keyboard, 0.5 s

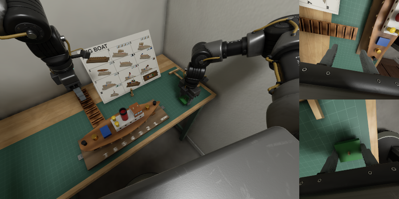R 205 573 447, 0 100 0, 54 1 -84, 55. L -283 382 334, 0 100 -1, 57 -1 -82, 57. Base. Camera 599, 0 79 61, 100 0 0

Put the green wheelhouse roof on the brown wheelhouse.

R> a82 r67 s43 q1 x11 L> f1
